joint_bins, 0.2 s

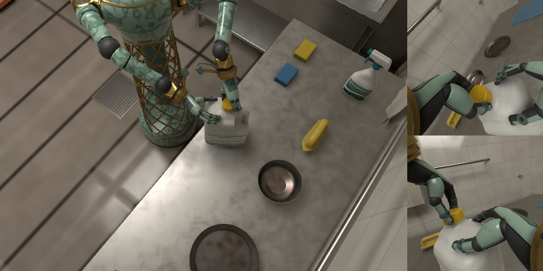R joints 102 -19 48 58 -17 17 36, 477 232 1122, 0 89 -45, 99 8 15, 63, tips 28 6 105, 20 78 106, 8 87 104. L joints 150 33 18 91 -73 -43 57, 482 282 1164, 1 0 -100, -93 -36 -1, 36, tips 22 -16 104, 11 -67 105, 1 -63 105. Torso joints 802. Camera 994 134 2188, -37 4 -93, 13 99 -1

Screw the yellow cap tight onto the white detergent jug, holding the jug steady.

128 128 128 128 128 128 128 153 128 128 128 128 128 128 128 128 128 128 128 128 128 128 128 128 67 128 128 128 128 128 128 128 128 128 128
